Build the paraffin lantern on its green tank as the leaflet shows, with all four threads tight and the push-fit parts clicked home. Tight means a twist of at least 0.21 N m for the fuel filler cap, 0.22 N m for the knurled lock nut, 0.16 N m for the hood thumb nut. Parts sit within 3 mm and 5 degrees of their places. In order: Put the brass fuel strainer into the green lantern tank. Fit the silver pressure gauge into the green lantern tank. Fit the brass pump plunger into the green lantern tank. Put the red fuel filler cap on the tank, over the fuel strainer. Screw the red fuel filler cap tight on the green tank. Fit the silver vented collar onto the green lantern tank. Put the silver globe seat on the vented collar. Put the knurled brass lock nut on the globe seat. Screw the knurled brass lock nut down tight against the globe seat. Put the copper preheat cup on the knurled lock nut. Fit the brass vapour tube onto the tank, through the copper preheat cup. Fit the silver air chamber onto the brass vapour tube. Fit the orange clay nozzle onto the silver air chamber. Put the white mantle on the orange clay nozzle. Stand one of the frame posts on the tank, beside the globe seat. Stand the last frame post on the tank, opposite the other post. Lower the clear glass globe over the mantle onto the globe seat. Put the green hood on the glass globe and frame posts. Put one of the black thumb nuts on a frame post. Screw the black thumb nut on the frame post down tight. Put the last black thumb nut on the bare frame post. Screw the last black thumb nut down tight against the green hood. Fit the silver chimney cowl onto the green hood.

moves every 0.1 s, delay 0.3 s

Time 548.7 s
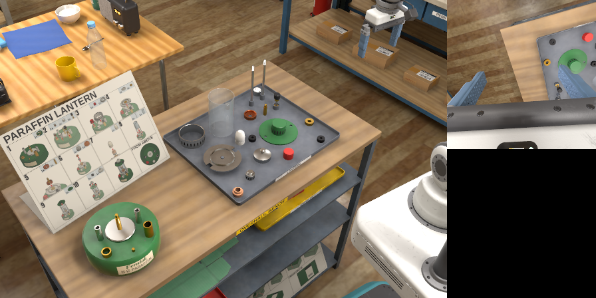C544 R615683547500600501413500451110e636594461

hold
B500500502
B500500505
B500500512
B500500521
B500500529
B500500537
R499500500 B500501544
B500501552
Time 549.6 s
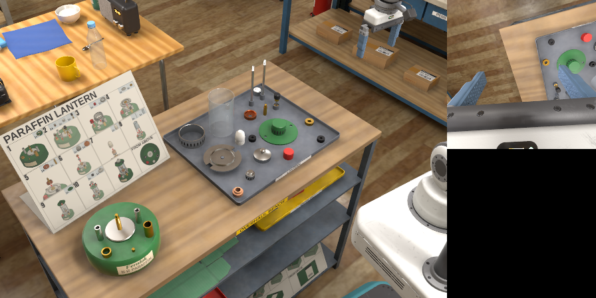C544 R613683546500600501414500449110e636594461

B501501560
R499500500 B501502566
B500502574
B500503582
